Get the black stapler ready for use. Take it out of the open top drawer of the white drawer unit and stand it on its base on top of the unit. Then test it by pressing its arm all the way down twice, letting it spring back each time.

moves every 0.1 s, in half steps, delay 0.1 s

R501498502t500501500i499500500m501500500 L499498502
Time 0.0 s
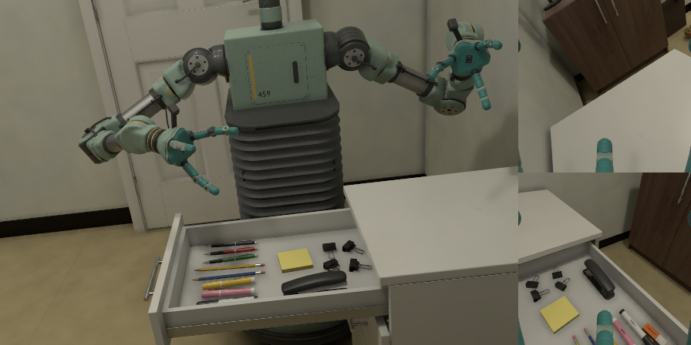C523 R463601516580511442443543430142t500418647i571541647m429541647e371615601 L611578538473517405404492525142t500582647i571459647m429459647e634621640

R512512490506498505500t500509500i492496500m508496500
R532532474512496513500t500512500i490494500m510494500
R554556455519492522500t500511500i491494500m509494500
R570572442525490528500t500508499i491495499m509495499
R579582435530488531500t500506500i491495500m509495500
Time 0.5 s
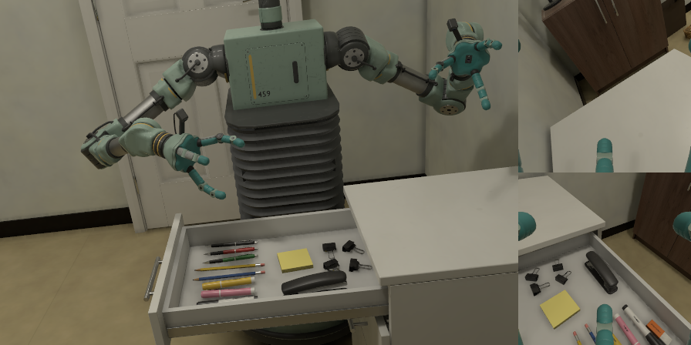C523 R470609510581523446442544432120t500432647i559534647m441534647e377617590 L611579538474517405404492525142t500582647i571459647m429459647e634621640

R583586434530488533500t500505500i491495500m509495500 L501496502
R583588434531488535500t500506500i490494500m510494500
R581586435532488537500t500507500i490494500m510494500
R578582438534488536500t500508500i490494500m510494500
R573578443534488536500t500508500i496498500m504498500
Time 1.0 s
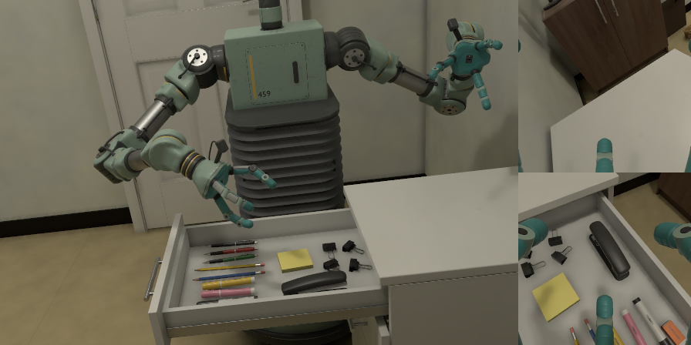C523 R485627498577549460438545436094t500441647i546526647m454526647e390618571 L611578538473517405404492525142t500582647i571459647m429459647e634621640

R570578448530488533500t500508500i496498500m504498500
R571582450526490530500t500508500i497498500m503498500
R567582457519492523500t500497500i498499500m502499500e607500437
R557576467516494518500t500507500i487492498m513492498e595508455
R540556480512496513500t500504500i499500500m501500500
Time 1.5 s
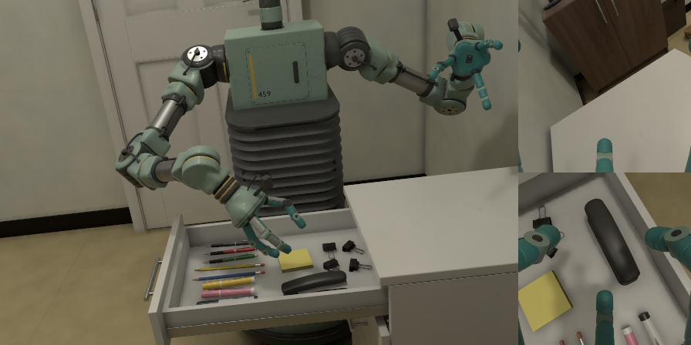C523 R499644487567571477433544440081t500448647i540523647m460523647e410615552 L611579538473517405404492525142t500582647i571459647m429459647e634621640

R522532489t500511499i489494498m511494498
R508512498t500501500i505503501m494503501
hold
Ri507504501m493504501
hold
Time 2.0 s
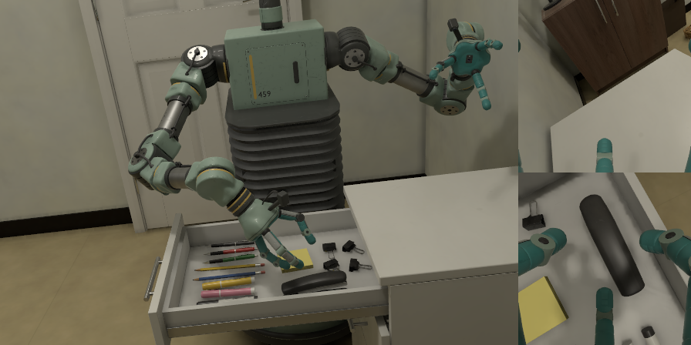C523 R503650486564574481432543441074t500454647i538522647m461522647e419616549 L611578538473517405404492526142t500582647i571459647m429459647e634621640

hold
hold
R498494501
hold
hold
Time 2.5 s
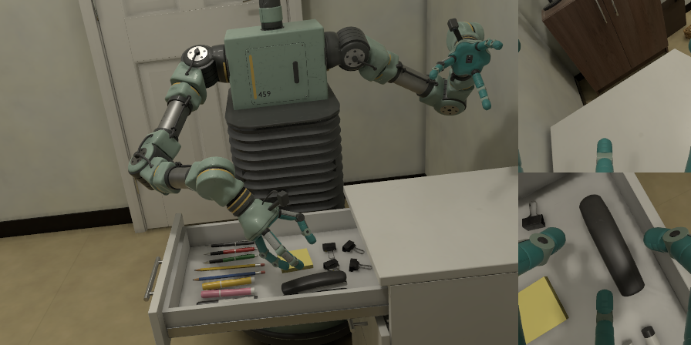C523 R503650485564574481432543441076t500454647i539523647m460523647e419616549 L611578538473517405404492526142t500582647i571459647m429459647e634621640

hold
R499500502
R509524502
R517548501
R523562501
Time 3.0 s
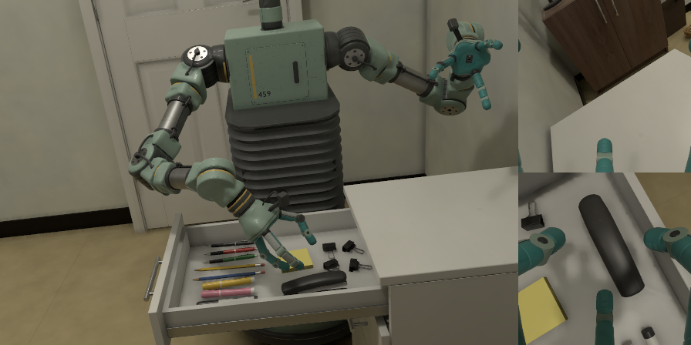C523 R504653485564574481432543441076t500454647i539523647m460523647e420617549 L611578538473517405404492526142t500582647i571459647m429459647e634621640

R521562502
R517556501
R513550502t500504500i497498500m503498500
R509536502t500507498i491495498m509495498
R504522501t500503500i497498500m503498500
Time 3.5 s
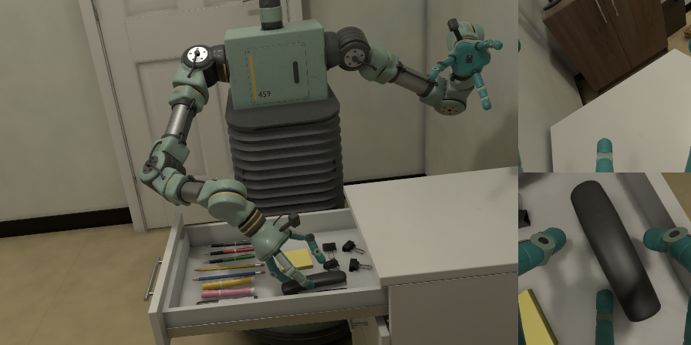C523 R507664485564574481432543441073t500456647i538522647m462522647e425622551 L611578538473517405404492526142t500582647i571459647m429459647e634621640

R502510501t500505500i496498500m504498500
R501506502t500507499i492495498m508495498
R499504502t500502500i498498500m503498500
R499506502t500504500i501500500m504498500
R499506502t500503501m502499501
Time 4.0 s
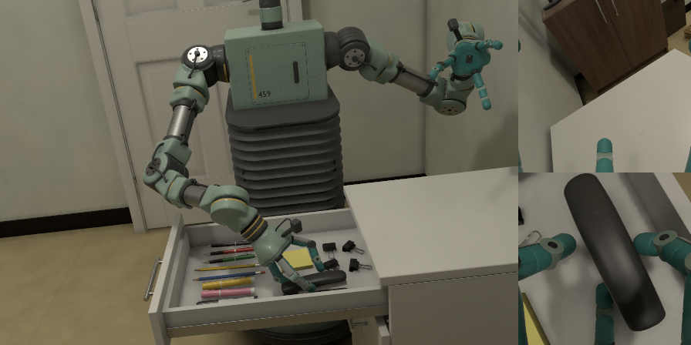C523 R508667485564574481432543441057t500463646i533519646m470518646e426624551 L611578538473517405404492526142t500582647i571459647m429459647e634621640

R499506502t500508501m507496501
Rt500509500i499500500m507496500
R498498501t500507498i488494498m509495497
R500494500t500512495i478488493m518490492
R500492500t500513494i475486491m520489490
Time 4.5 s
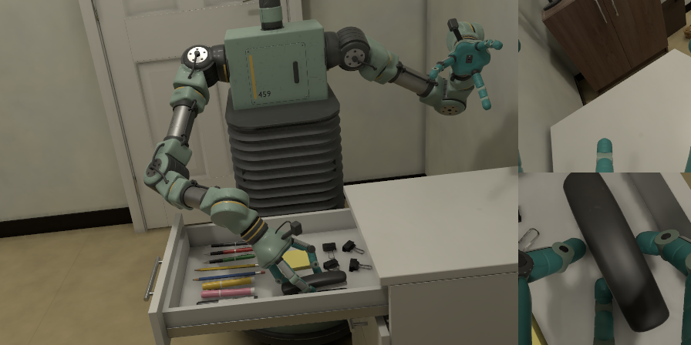C523 R508668485564574481432543441038t500475645i528516646m480511644e426624552 L611578538473517405404492526142t500582647i571459647m429459647e634621640

Rt500518491i472484486m522488486
Rt500518491i479484488m516491490
Rt500522489i477479485m517494491
Rt500517492i474481484m516496493
Rt500514494i473481484m515498494
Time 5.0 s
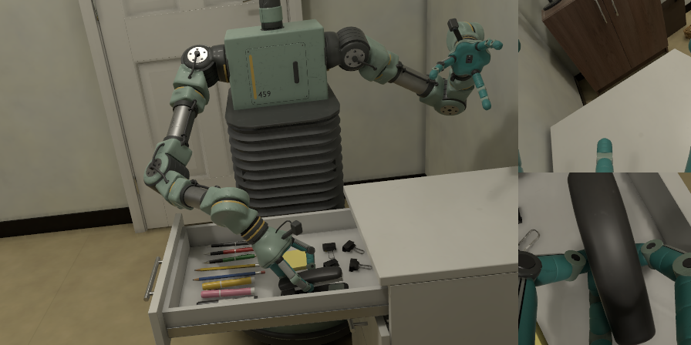C523 R508668485564574481432543441013t500487640i519514643m494497636e426624552 L611578538473517405404492526142t500582647i571459647m429459647e634621640

Ri473481483m515498493
Rm515498492
hold
hold
R498472507
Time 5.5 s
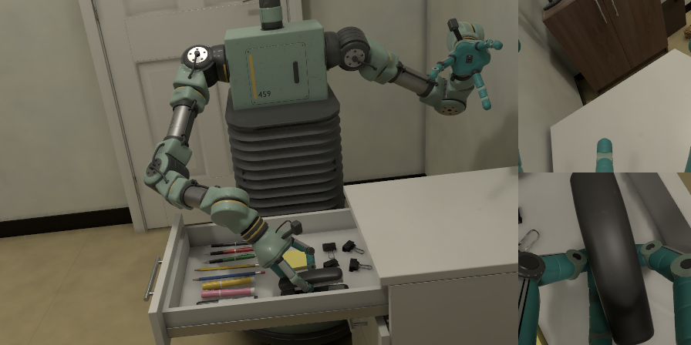C523 R508668485564574481432543441013t500487642i518515644m494497637e426624552 L611578538473517405404492526142t500582647i571459647m429459647e634621640

R498444513
R497410518
R497386520
R497370520
R499362519
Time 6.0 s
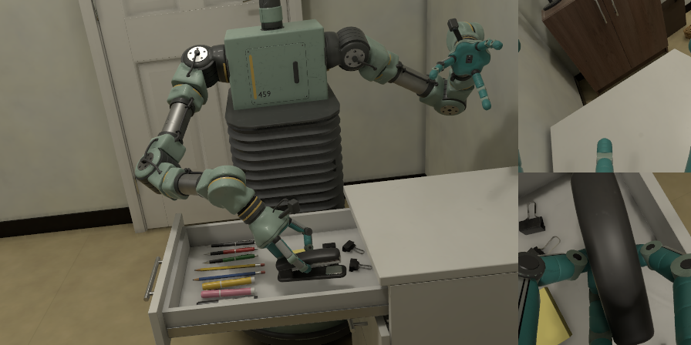C523 R508651488564574481432543441013t500487642i518515644m494497637e421617549 L611578538473517405404492526142t500582647i571459647m429459647e634621640

R499374517
R498394515500500500500
R496430509
R497462505
hold
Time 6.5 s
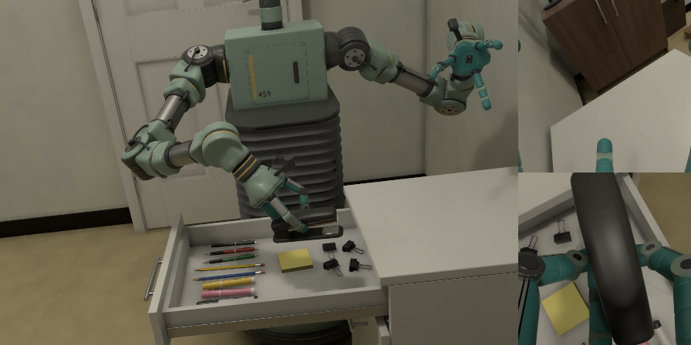C523 R508633490564575481432543441013t500487642i518515644m494497637e417607545 L611578538473517405404492526142t500582647i571459647m429459647e634621640

hold
hold
R526494517498498501500
R556494534499494502500
R588494551497492503500e559508483
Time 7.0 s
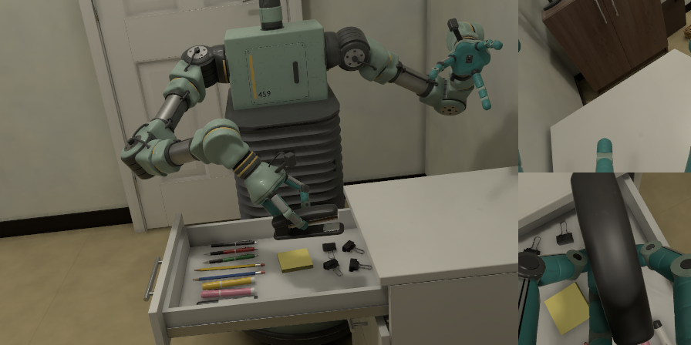C523 R509632491564575481432543440013t500487642i518515644m494497637e418606544 L611578538473517405404492526142t500582647i571459647m429459647e634621640

R605496559497490505500
R613496565497490505500
R615496566497488505500
R616494568497488505500
R616494568497488505500
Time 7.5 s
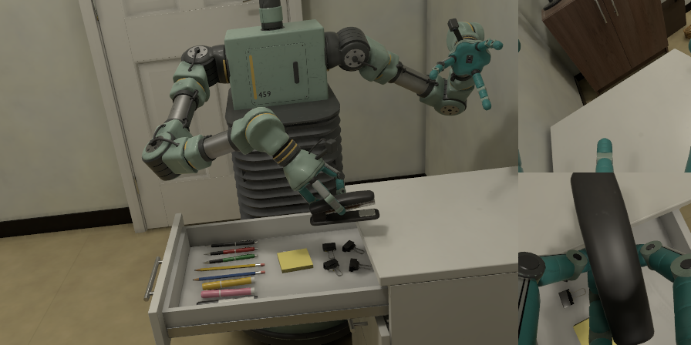C523 R534632504562577485436539434013t500487642i518515644m494497637e435607540 L611579538473517405404492525142t500582647i571459647m429459647e634621640

R616494568497488505500
R615494566497490505500
R615496566497488505500
R613498565497490505500e612494505
R603506559497490505500
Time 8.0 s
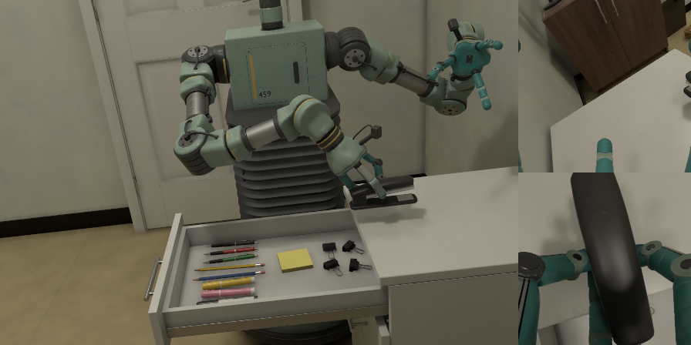C523 R557632517560579489440536429013t500487642i518515644m494497637e456604538 L611578538473517405404492525142t500582647i571459647m429459647e634621640

R586518552497492505500
R556536536
R531548522
R511546509
R502534506
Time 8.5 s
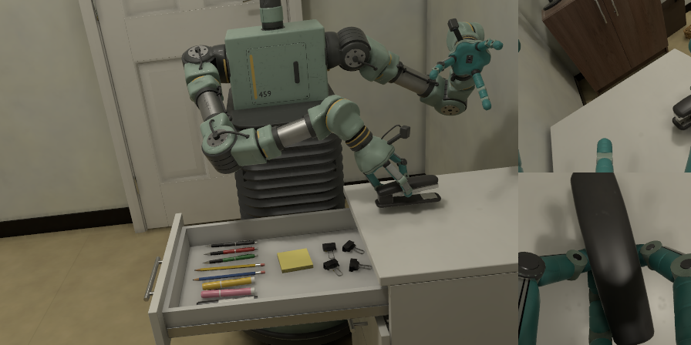C523 R569639524559580490441534426013t500487642i518515644m494497637e467607540 L611579538473517405404492525142t500582647i571459647m429459647e634621640

R499518502
hold
hold
hold
Ri474481483
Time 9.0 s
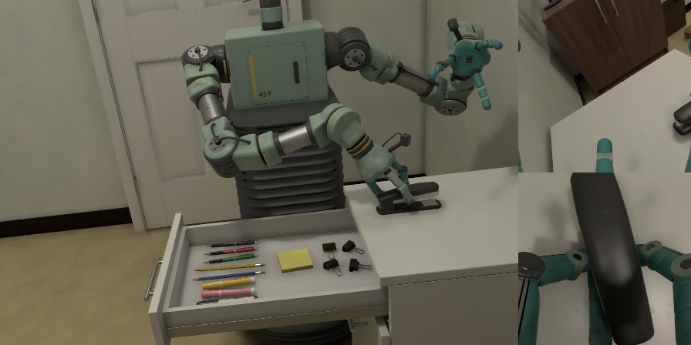C523 R570643524559580490441534426013t500487642i518515644m494497637e467610542 L611578538473517405404492526142t500582647i571459647m429459647e634621640

R498494501t500508496i480485489m508502497
R498488501t500490502i499495499m489512506
R499482502t500487505i504499502m482513509
R499478502t500477505i513504502m472520509
R499472502t500470503i523509502m467524505
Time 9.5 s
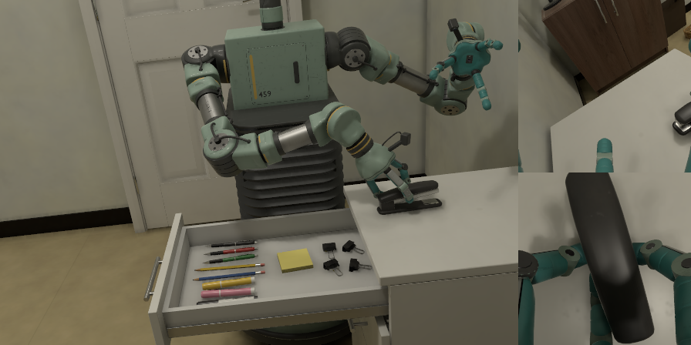C523 R569641524559580490441534426035t500473646i522516646m478508645e467609541 L611579538473517405404492526142t500582647i571459647m429459647e634621639

R501460502t500471500i528511500m476519501
R503444503t500499499i510502500m498505500
R515424502t500502500i502501500m499503500
R530410502t500497500i502503500m495503500
R538410501t500483500i511508500m484509500
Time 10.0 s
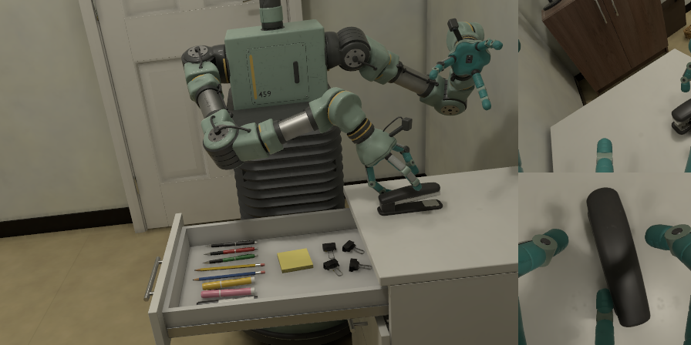C523 R572630524559580490441534426077t500455647i542523647m460523647e470601539 L611578538473517405404492526142t500582647i571459647m429459647e634621639

R538420503t500483500i512508500m482511499
R526444503m490506500
Rm497502500
Rm501499500
hold
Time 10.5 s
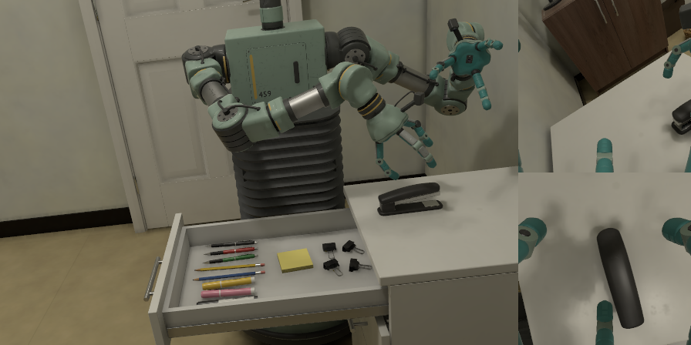C523 R577619524559580490441534426109t500438647i553531647m445532647e475593538 L611579538473517405404492525142t500582647i571459647m429459647e634621639

R499496502
hold
hold
R529496492
R557494481
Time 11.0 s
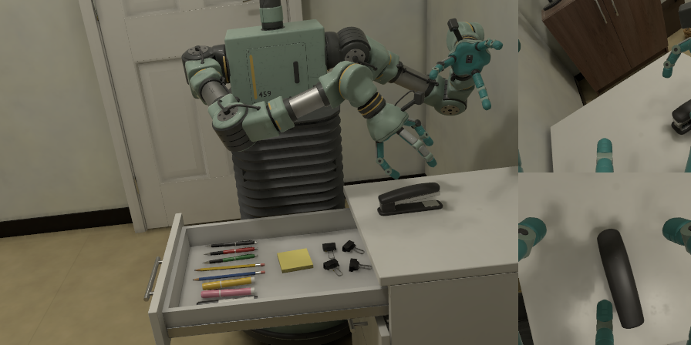C523 R578619524559580490441534426108t500438647i553531647m446531647e476592538 L611578538473517405404492526142t500582647i571459647m429459647e634621639

R584494473
R588498472
R569512478
R542526486
R519536492
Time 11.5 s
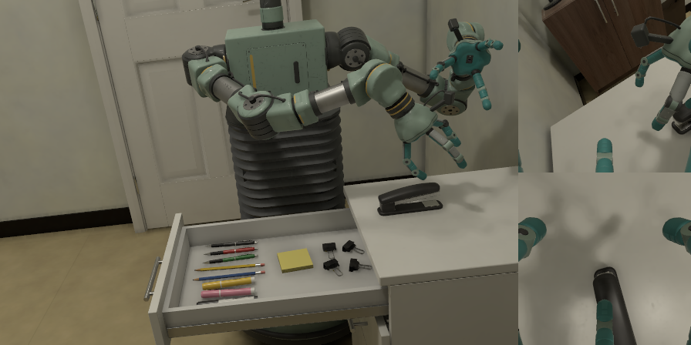C523 R593621519559580490441534426108t500438647i553531647m446531647e492589545 L611579538473517405404492525142t500582647i571459647m429459647e634621639

R506538498
R501538502
R499536502
R499526502
Rm497502500
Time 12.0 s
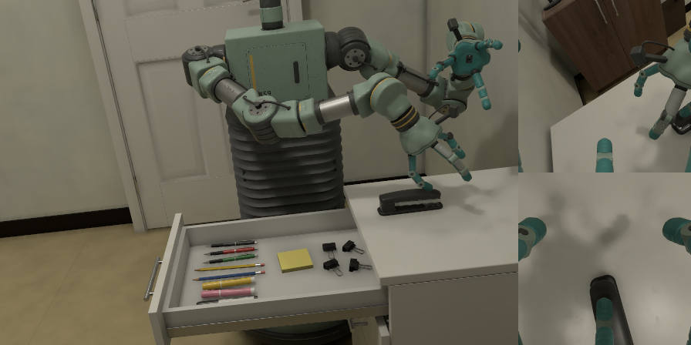C523 R594628519559580490441534426104t500438647i553531647m451528646e493593546 L611578538473517405404492526142t500582647i571459647m429459647e634621639

R498508501m494504500 L498498501
Rm492505500
Rm491506500
Rm490507500
R498496501m488508500
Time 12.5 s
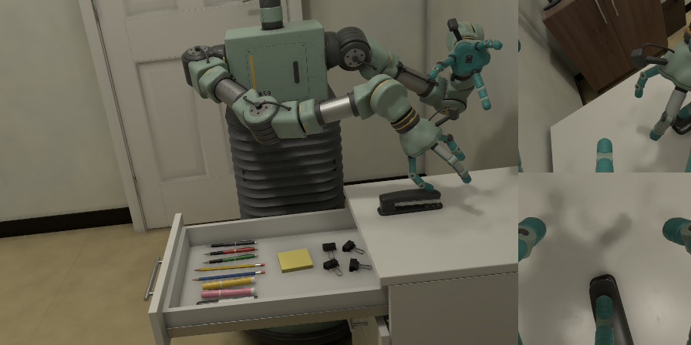C523 R594628519558581490441533426103t500438647i553531647m452527646e494593546 L611578538473517405404492526142t500582647i571459647m429459647e634621639

R498482501m487509500
R498466501m486509499
R496454501m487509498e500468492
R496454501
R497460503
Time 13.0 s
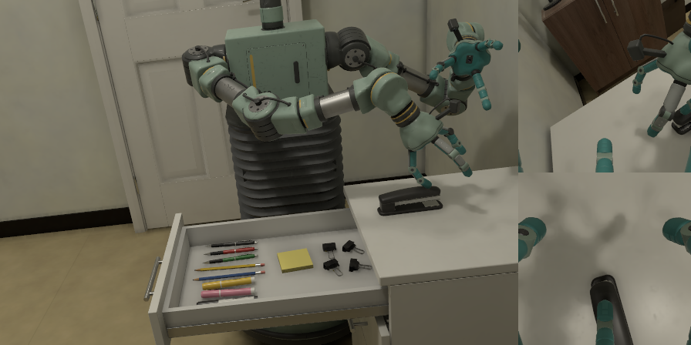C523 R594622519559580490441534426111t500438647i553531647m442534647e493589545 L611578538473517405404492526142t500582647i571459647m429459647e634621639

R499472502
R499486502m502498500
R499502502m507495501
R499520502m508494501
R498532501
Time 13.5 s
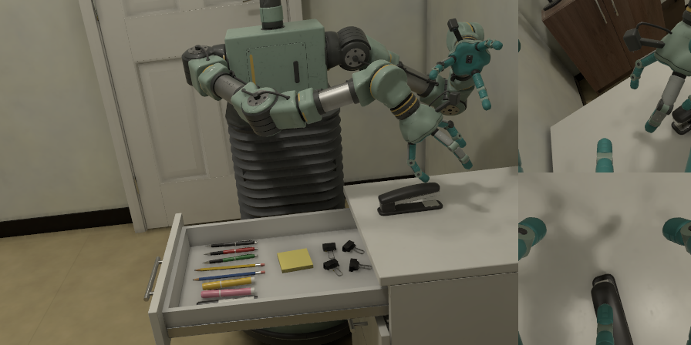C523 R594620519559580490441534426111t500438647i553531647m442534646e493587545 L611579538473517405404492526142t500582647i571459647m429459647e634621640

R496536501
R496536501
R497534503
R499526502m498502500
R498516501m497503500
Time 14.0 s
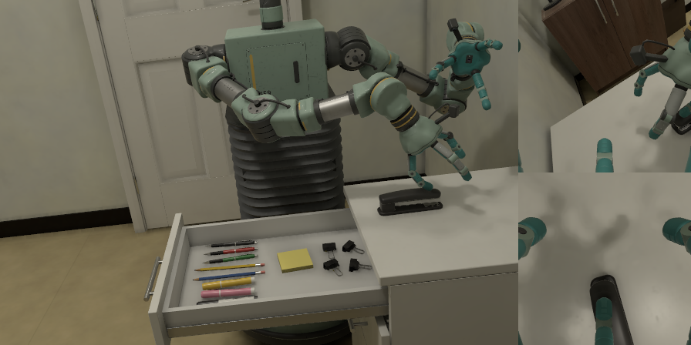C523 R594627519559580490441534426105t500438647i553531647m449528647e493592546 L611579538473517405404492526142t500582647i571459647m429459647e634621640

Rm495504500
Rm493505500
Rm491506500
Rm490507500
R498502501t500498500i502501500m487509500
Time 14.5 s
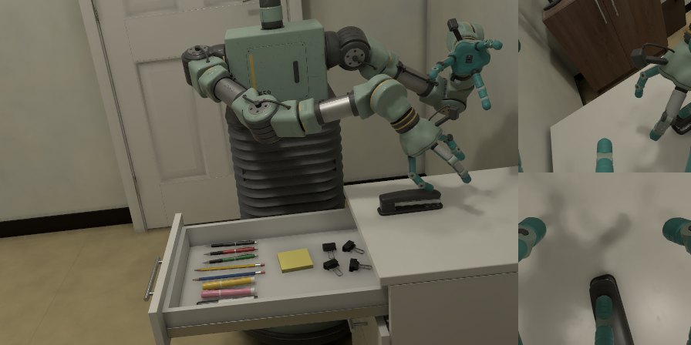C523 R594628519558581490441533426104t500438647i553531647m452527646e493592546 L611578538473517405404492526142t500582647i571459647m429459647e634621640

R498484501t500490500i509505500m478515498
R498462501t500482500i516509500m467521495
R494444502t500482499i515509499m467521492
R486436502t500490499i509505499m469519488
R462430507m478512487
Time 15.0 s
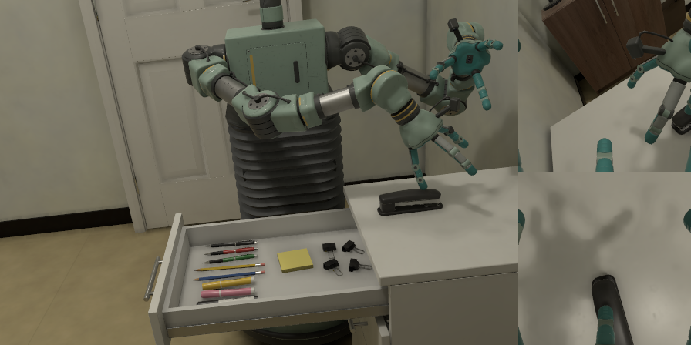C523 R593621519558581490441533426142t500418646i570541646m423546645e493588545 L611579538473517405404492526142t500582647i571459647m429459647e634621640

R438422510m488506491
R413414515m502498501
R399412519m512492506
R405422517m513492507
R419436515
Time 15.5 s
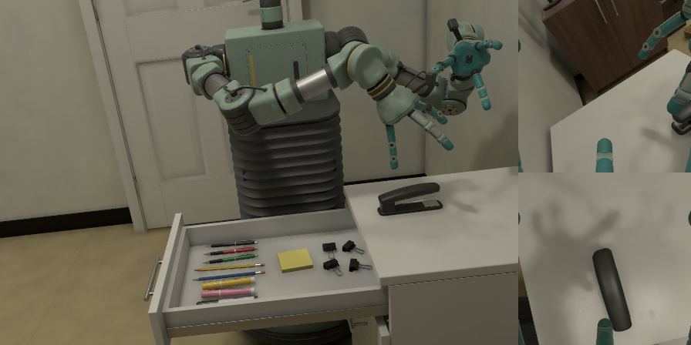C523 R578605521559580489441534426142t500418646i571541646m426543646e477581537 L611578538473517405404492526142t500582647i571459647m429459647e634621640

R447458511m503498501
hold
hold
R497494503
hold
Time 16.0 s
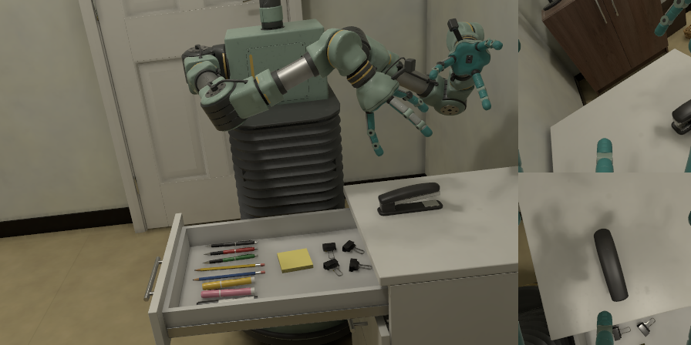C523 R572600522559580490441534426142t500418646i571541646m429541647e472578535 L611579538473517405404492526142t500582647i571459647m429459647e634621640

hold
hold
hold
hold
hold
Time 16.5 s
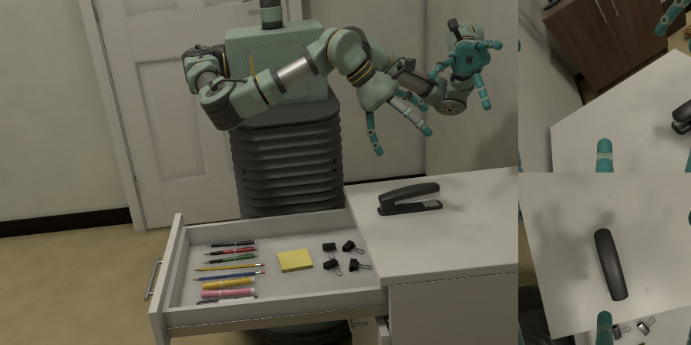C523 R572600522559580490441534426142t500418646i571541646m429541647e472578535 L611579538473517405404492526142t500582647i571459647m429459647e634621640

hold
hold
hold
hold
hold
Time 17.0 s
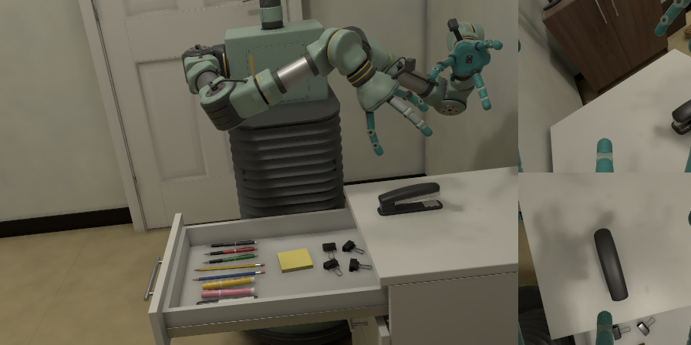C523 R572600522559580490441534426142t500418646i571541646m429541647e472578535 L611579538473517405404492526142t500582647i571459647m429459647e634621640

hold
hold
hold
hold
hold
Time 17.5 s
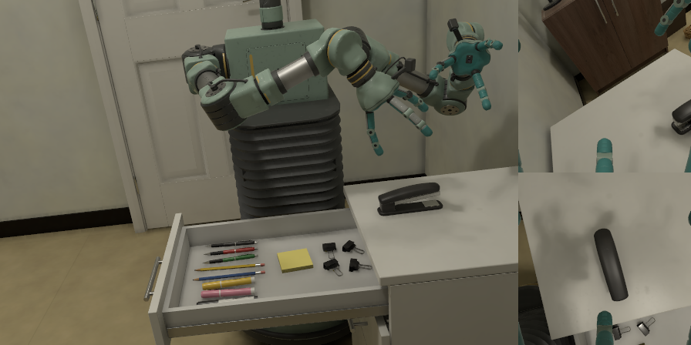C523 R572600522559580490441534426142t500418646i571541646m429541647e472578535 L611579538473517405404492526142t500582647i571459647m429459647e634621640

done
